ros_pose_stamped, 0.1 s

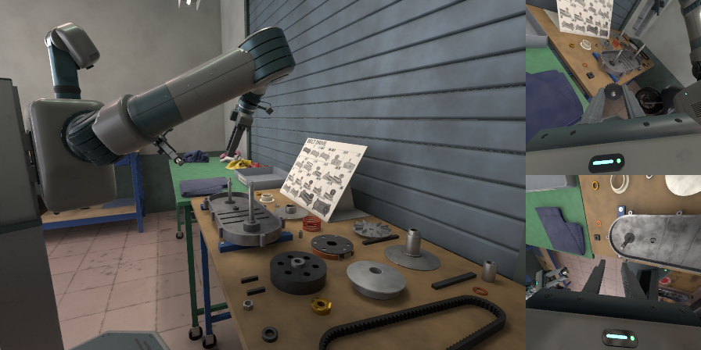R 526 -138 1062, -9 46 -89, -51 -78 -35, 38. L 484 222 989, 4 -90 -43, -69 -34 64, 40. Base. Camera -85 -962 1188, 67 71 -21, 72 -69 -1
right_pose: {position: {x: 0.5260, y: -0.1379, z: 1.0617}, orientation: {x: -0.939, y: 0.249, z: 0.105, w: 0.215}}
right_gripper: {position: 0.0380}
left_pose: {position: {x: 0.4843, y: 0.2219, z: 0.9894}, orientation: {x: 0.789, y: -0.306, z: 0.217, w: 0.487}}
left_gripper: {position: 0.0398}
base: {forward: 0.0000, left: 0.0000, turn_left: 0.000}

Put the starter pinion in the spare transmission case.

right_pose: {position: {x: 0.5383, y: -0.1165, z: 1.0854}, orientation: {x: -0.905, y: 0.262, z: 0.145, w: 0.303}}
left_pose: {position: {x: 0.5080, y: 0.1630, z: 1.0299}, orientation: {x: 0.729, y: -0.274, z: 0.258, w: 0.573}}
left_gripper: {position: 0.0009}
